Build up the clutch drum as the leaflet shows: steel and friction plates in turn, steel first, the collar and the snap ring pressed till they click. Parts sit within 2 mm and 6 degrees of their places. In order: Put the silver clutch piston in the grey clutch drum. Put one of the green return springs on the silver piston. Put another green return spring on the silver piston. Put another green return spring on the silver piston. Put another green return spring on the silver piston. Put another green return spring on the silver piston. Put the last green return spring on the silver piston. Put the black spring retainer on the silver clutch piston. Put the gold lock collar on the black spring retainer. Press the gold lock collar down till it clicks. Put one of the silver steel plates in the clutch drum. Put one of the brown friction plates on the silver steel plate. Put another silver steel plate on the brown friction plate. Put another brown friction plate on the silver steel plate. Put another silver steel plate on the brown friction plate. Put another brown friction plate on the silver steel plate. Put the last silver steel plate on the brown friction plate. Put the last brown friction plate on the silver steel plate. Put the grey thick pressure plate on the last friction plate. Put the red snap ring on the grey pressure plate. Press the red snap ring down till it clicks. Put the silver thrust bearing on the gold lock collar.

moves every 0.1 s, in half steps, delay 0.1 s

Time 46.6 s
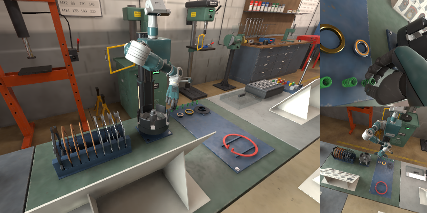C530 R523626467483599500501500400006t515535624i524557626m506557625r490540563l479539557e476539446

hold
Rm500496498r500500497l500500498
Rl500500498
Rr500501497l500500498
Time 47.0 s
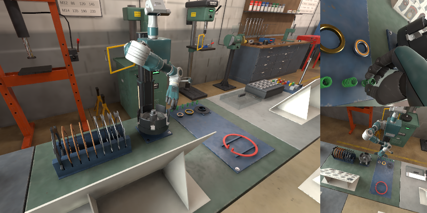C530 R523626467483599500501500400006t515535624i524556625m506556625r490540559l479540553e476539446

R501488502
R501468502
R494450493500496500500t501508498m500497499r500501499l500501499
R486440477500488500500
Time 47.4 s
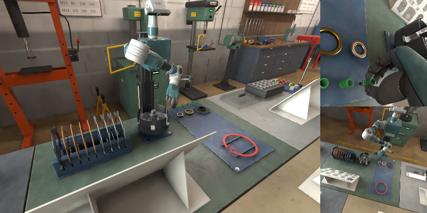C530 R522621467483599500502500400006t515535624i524556625m506556625r490541558l479540552e473535446

R475432459500482500500
R469426446500476500500r499501499l500501499
R465422439500474500500
R463422435500472500500t501509497i499495498m500496498r500501499
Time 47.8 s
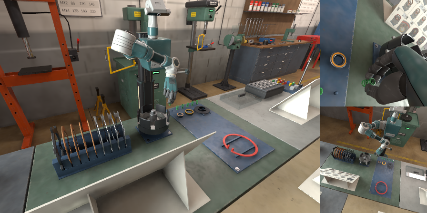C530 R515605454483599497519500402006t515535624i524556625m506556625r490542556l478541551e453525446

R463426431498470501500t501510497i498494498m500495498
R465438429498470501500t501511496
R468454426498470501500e396502529
R470472425500472500500i499493498
